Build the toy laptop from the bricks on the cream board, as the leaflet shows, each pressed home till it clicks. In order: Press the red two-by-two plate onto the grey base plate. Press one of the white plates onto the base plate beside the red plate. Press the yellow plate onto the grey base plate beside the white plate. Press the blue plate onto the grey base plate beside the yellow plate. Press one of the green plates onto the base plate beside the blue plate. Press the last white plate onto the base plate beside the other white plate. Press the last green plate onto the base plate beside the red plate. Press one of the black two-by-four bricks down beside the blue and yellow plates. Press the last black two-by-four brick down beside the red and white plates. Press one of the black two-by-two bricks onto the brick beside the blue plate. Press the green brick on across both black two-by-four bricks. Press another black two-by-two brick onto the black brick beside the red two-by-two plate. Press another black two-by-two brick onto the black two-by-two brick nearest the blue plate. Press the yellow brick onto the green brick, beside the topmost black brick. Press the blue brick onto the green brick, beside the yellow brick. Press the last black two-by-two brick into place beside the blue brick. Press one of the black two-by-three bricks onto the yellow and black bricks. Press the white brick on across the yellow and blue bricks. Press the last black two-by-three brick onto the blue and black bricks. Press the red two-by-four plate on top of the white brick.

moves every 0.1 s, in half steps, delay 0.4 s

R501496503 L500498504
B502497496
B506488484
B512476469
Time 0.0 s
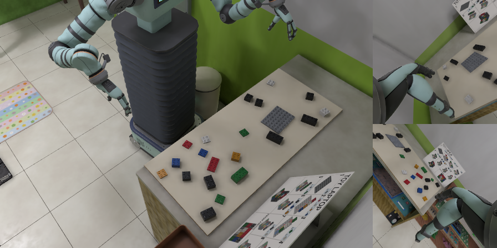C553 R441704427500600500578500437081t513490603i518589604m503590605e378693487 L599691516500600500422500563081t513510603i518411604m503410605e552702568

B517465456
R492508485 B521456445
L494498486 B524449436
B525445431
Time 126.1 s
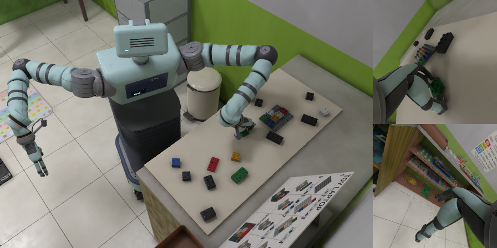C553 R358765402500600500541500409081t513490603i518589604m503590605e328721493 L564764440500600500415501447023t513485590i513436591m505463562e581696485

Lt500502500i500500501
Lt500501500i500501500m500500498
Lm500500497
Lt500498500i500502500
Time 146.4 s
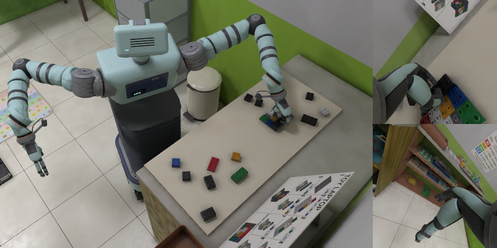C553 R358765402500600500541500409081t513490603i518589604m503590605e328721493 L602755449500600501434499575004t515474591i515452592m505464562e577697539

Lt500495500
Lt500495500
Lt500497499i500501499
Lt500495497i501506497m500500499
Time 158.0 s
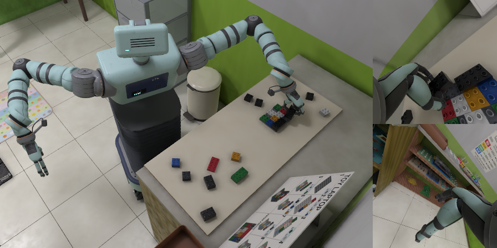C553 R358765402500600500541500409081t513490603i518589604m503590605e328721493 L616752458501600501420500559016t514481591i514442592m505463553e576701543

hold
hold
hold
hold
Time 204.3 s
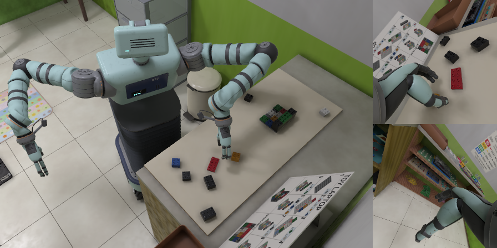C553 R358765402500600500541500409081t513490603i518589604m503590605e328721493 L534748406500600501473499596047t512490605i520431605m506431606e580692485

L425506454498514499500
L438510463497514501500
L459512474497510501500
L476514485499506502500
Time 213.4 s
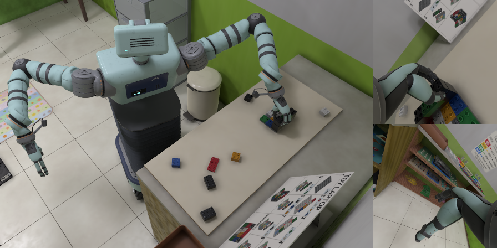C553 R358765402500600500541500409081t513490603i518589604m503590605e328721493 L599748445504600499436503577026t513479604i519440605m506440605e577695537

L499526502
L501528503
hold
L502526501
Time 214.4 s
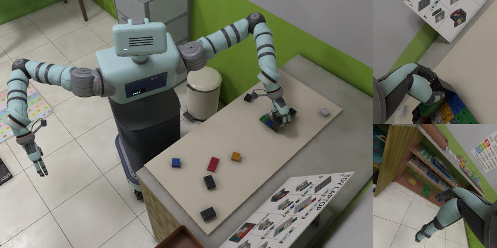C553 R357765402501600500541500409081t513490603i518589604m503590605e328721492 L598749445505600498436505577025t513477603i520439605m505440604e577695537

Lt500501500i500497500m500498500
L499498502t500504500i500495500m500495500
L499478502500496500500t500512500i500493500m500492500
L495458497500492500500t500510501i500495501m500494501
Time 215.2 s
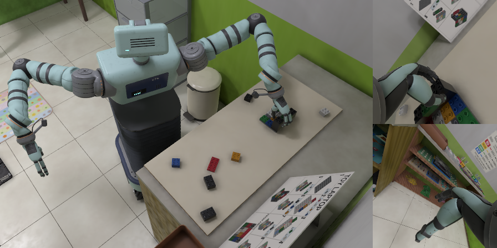C553 R358765402500600500541500409081t513490603i518589604m503590605e328721493 L598746445504600499434503575042t512487604i520432605m505432604e577694537

L424518439500478500500
L423524441499478502500e510494390
L424526442499478502500
L425524440499478502500
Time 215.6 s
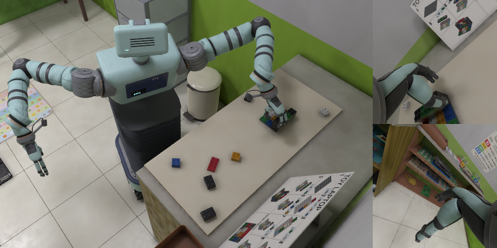C553 R358765402500600500541500409081t513490603i518589604m503590605e328721493 L588739436503600500424502565048t512491604i520431606m505431605e580693528

L426524443501478503500
L430524445501478503500
L438522451499478502500
L448520461499480502500
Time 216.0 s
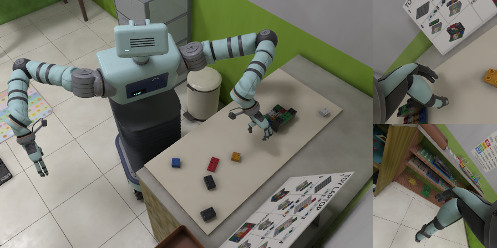C553 R358765402500600500541500409081t513490603i518589604m503590605e328721493 L571745422502600500414502551048t512491604i520431605m505431605e583692505

L464516474500484500500
L476514485500490500500
L488508493
hold
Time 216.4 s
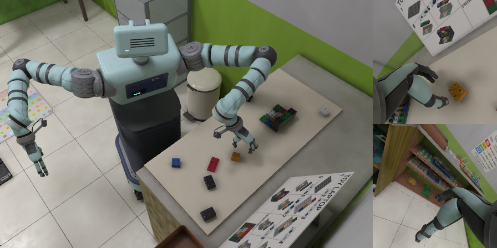C553 R358765402500600500541500409081t513490603i518589604m503590605e328721493 L556751410500600501406500535048t512491604i520431605m505431605e578693481

hold
hold
hold
hold
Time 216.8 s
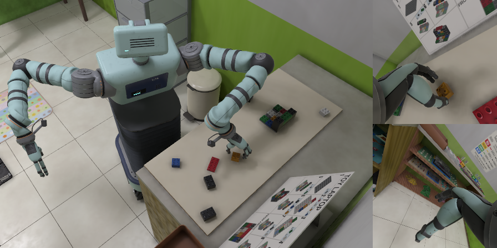C553 R358765402500600500541500409081t513490603i518589604m503590605e328721493 L552753407500600501404500529048t512491604i520431605m505431605e574694471

L503498504
hold
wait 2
L502504505t500499500
L503510508t501492499i500504500m500503499
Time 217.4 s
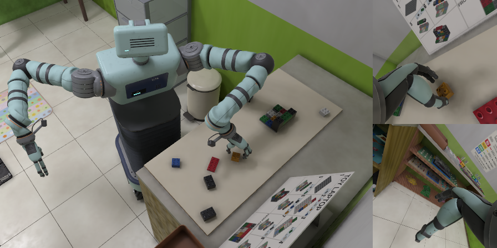C553 R358765402500600500541500409081t513490603i518589604m503590605e328721493 L552753407500600501404500529048t512491604i520431605m505431605e574694472

L502512505t500498500i500502500m500502500
L501514503t500495500i500503500m500503500
L501516503t501487498i500507500m500507499
L501514503t500498500i500503500m500503500
L501512503t500496500i500503500m500503500
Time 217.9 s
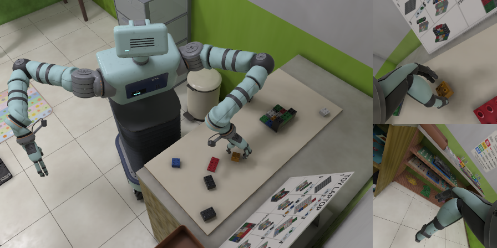C553 R358765402500600500541500409081t513490603i518589604m503590605e328721493 L552755408500600501404500529045t513489604i520431605m505432605e575695472

L501508503t499505501i500499500m500499501
hold
hold
Lt500497500i500502500m500503500
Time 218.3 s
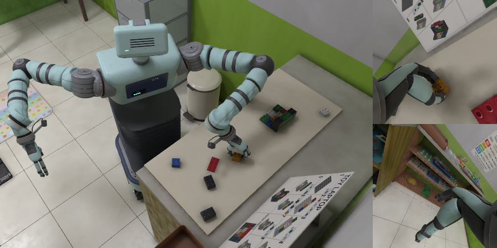C553 R358765402500600500541500409081t513490603i518589604m503590605e328721493 L552758408500600501404500529030t513480604i520437605m505437605e575697471

Lt500495500i500504500m500505500
Lt500495500i500504500m500505500
Lt500495500i500504500m500505500
Lt500496499i500501500m500502499
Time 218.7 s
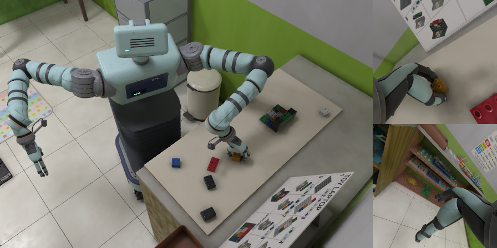C553 R358765402500600500541500409081t513490603i518589604m503590605e328721493 L552760408500600501404500529036t512484605i520436605m505437605e575697471

Lt501487497i499505499m500506498
Lt502478493i499509498m500510496
Lt502476492i499511497m500512495
Lt502476492i499512497m500513495
hold
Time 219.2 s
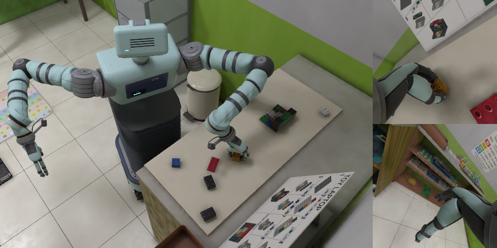C553 R358765402500600500541500409081t513490603i518589604m503590605e328721493 L552760408500600501404500529029t513481605i520440605m505440606e575697471

hold
hold
L503482504498504499500
L509466509500506500500
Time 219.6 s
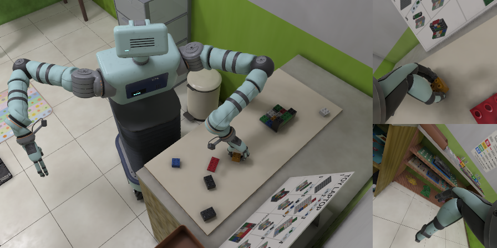C553 R358765402500600500541500409081t513490603i518589604m503590605e328721493 L552760408500600501404500529026t513479604i520440605m506441605e575697471

L529454527500512500500
L550452542500518500500
L568456556500520500500
L577464563500518500500
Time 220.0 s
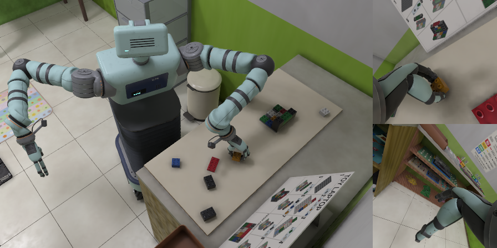C553 R358765402500600500541500409081t513490603i518589604m503590605e328721493 L552759408501600500405500531026t513479604i520440605m506441605e575697472

L581468565500518500500
L579470564500520500500
L579470564500520500500
L581470565503520499500
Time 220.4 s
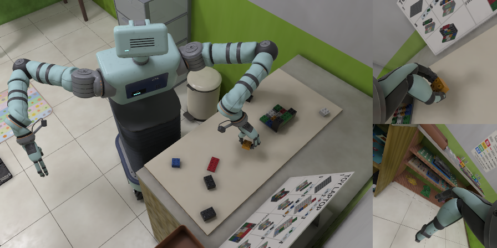C553 R358765402500600500541500409081t513490603i518589604m503590605e328721493 L564748418501600500410500543026t513479604i520440605m506441605e581693488

L581470565503518499500
L579472564500518500500
L577482563500520500500
L572494561501520498500
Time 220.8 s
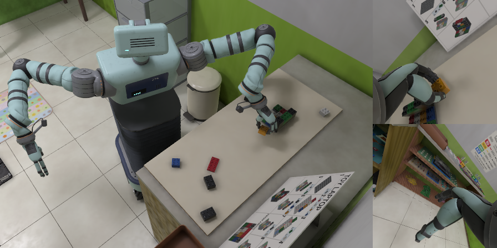C553 R358765402500600500541500409081t513490603i518589604m503590605e328721493 L582742432500600501417500556026t513479604i520441605m506441605e583693514

L553516546501518498500
L534534529500518500500
L517536516500514500500
L504526505500508500500
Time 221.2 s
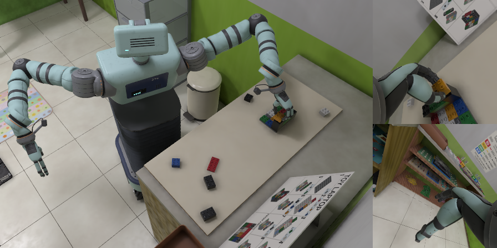C553 R358765402500600500541500409081t513490603i518589604m503590605e328721493 L597738444500600501426500567026t513479604i520441605m506441605e578693534

L497512501
Le502508501
L499500502500500500500
L499500502
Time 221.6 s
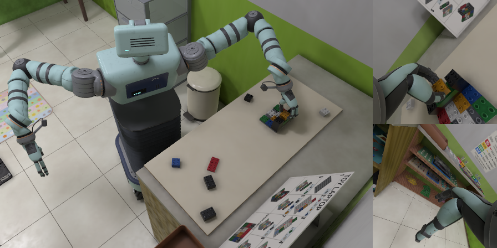C553 R358765402500600500541500409081t513490603i518589604m503590605e328721493 L606745451501600501435500576026t513479604i520441605m506441605e575694541

hold
L497498501495500504500
L496496500491500509500
L494498499494500508500
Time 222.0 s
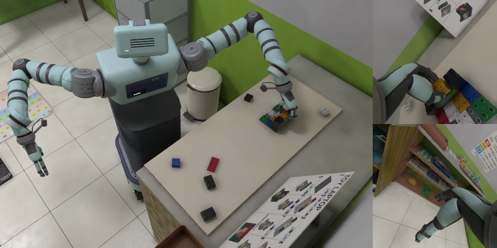C553 R358765402500600500541500409081t513490603i518589604m503590605e328721493 L606746451501600501436500577026t513479604i520441605m506441605e575695541

L496500498
L498502499
hold
L500502500
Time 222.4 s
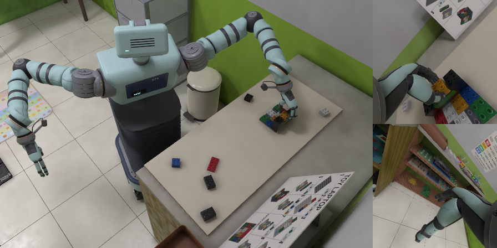C553 R358765402500600500541500409081t513490603i518589604m503590605e328721493 L605746451497600497436501577026t513479604i520441605m506441605e575695542

L500504500
L499504502
L499506502
hold
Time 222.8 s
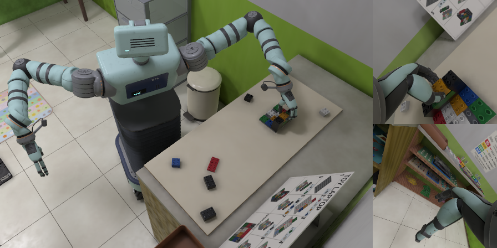C553 R358765402500600500541500409081t513490603i518589604m503590605e328721493 L605746450496600496436500577026t513479604i520441605m506441605e575695542

Lt503476492m498513496
hold
hold
L499502502
L499498502
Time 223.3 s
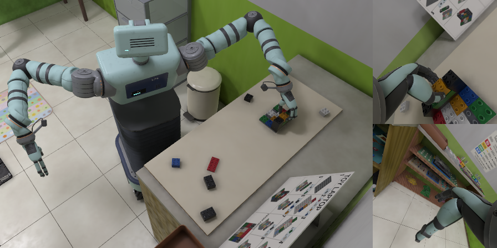C553 R358765402500600500541500409081t513490603i518589604m503590605e328721493 L605746450496600496436501577026t513479604i520441605m506441605e575695542

L499496502
L499494502
L499494502
hold
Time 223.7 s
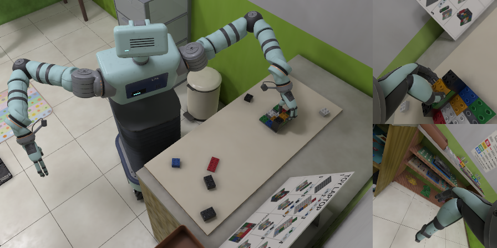C553 R358765402500600500541500409081t513490603i518589604m503590605e328721493 L605746450496600496436501577026t513479604i520441605m505441605e575695542

hold
hold
hold
L497496501
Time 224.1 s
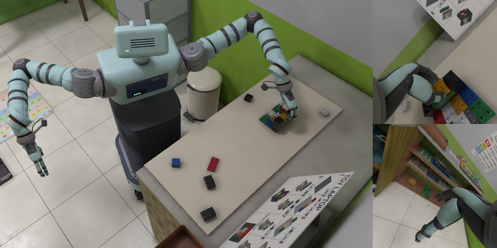C553 R358765402500600500541500409081t513490603i518589604m503590605e328721493 L605746450496600496436500577026t513480604i520441605m505441605e575695542

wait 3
L501496503493502505500
L503494504489506508500
L503498504493504505500
L499500502496502503500
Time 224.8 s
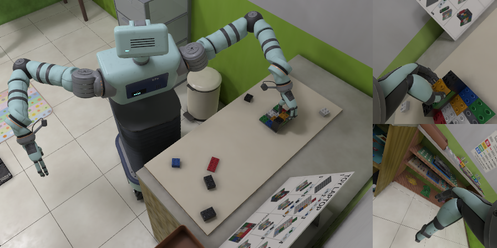C553 R358765402500600500541500409081t513490603i518589604m503590605e328721493 L605745450496600496436500577026t513480604i520441605m505441605e575695542

L497502501
Lt501476492m500512496
L500500500
L500500500
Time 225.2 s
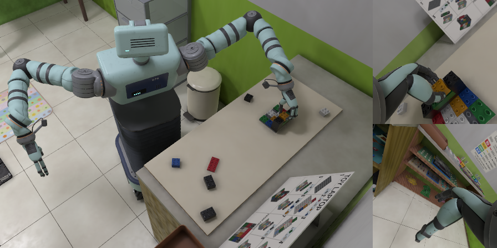C553 R358765402500600500541500409081t513490603i518589604m503590605e328721493 L605745450492599491438502579026t513480604i520441605m505441605e574696543

L499502502
hold
L499502502
hold
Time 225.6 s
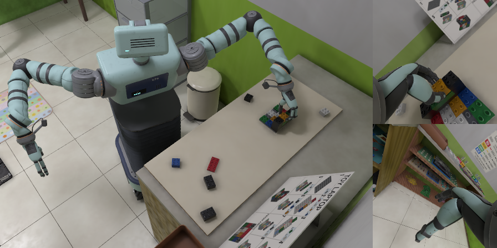C553 R358765402500600500541500409081t513490603i518589604m503590605e328721493 L605746450492599491439502579026t513479604i520441605m505441605e574696543

hold
L501508503t502469488i499515496m499516494
L501514503t502467486i499516495m499517493
L499518502
L499520502m500517493
L501524503
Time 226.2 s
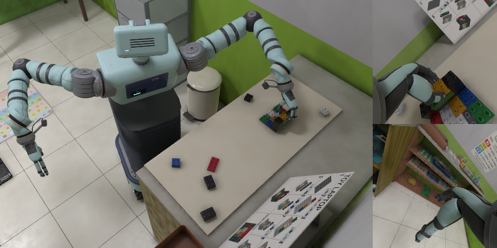C553 R358765402500600500541500409081t513490603i518589604m503590605e328721493 L605746450492599491439502579026t513479604i520441605m505441605e574696543

L501528503t504467485
L501528503
hold
hold
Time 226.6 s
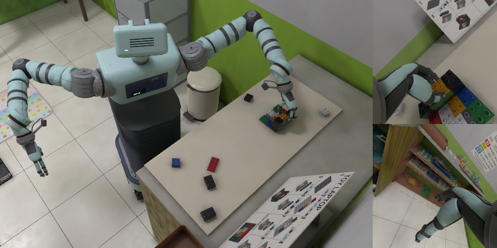C553 R357765402500600500541500409081t513490603i518589604m503590605e328721493 L605747450492599490439503579025t513479604i520441605m504441605e574695543

L502514501t501483495i499509498m500509497
L502504501t499500500i500500501m500500501
L502502501t500501500i500499500m500499500
Lt500501500i500498500m500498500
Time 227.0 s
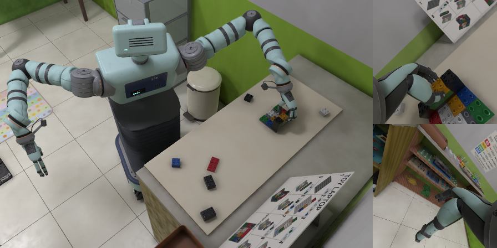C553 R357765402501600500541500409081t513490603i518589604m503590605e328721493 L605748450493599490439503579025t513478604i521440605m505441605e574695543

Lt500501500i500497500m500498500
Lt500501500i500497500m500497500
Lt500503500i500497500m500497500
L499494502t500504500m500497500
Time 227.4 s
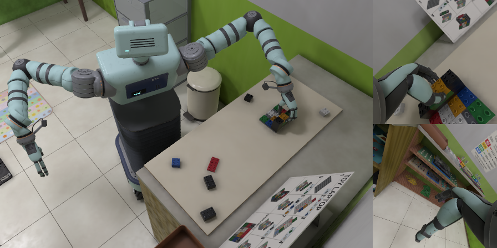C553 R358765402500600500541500409081t513490603i518589604m503590605e328721493 L605748450492599491439502579029t513481604i521439605m505440605e574696543

L496476500500502500500t500508500i500494500m500494500
L489458494500504500500t499507500i500496500
L465452477501508498500
L439460457501514498500i499499500
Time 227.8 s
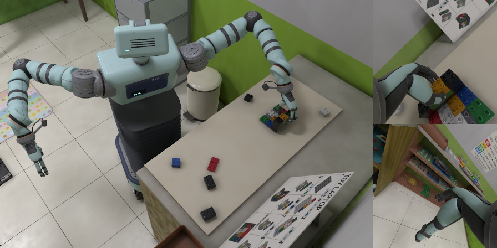C553 R358765402500600500541500409081t513490603i518589604m503590605e328721493 L605748450492599491439502579034t513483604i521436605m505437605e574695543

L424480446501516498500
L414498444503516499500
L409508445503516499500
L408510447501516498500
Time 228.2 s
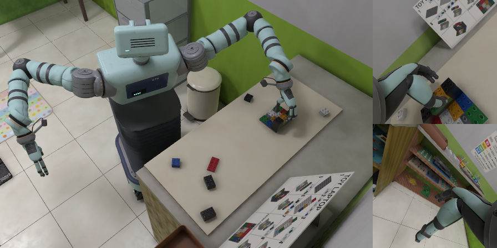C553 R358765402500600500541500409081t513490603i518589604m503590605e328721493 L600740446492599492442502582046t513490604i521432605m505431605e575695542

L409510450501516498500
L409510450501516498500e516492431
L407510453501516498500
L404510454501516498500
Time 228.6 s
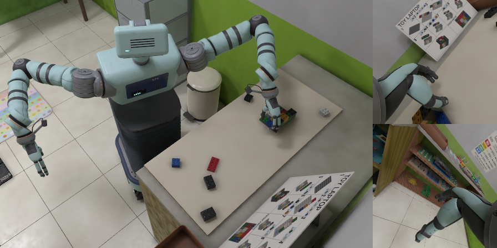C553 R358765402500600500541500409081t513490603i518589604m503590605e328721493 L584740435492600495451501587047t513491604i520431605m505431605e579694533

L403512456501516498500
L404510459501516498500
L404510463501516498500
L403510465499516497500
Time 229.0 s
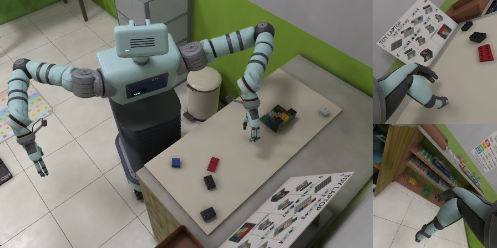C553 R358765402500600500541500409081t513490603i518589604m503590605e328721493 L564743424494600497462501593047t513491604i520431605m505431605e582692517

L400510467498516499500e477494406
L399510469500516500500
L400510470501516498500
L401510473501516498500
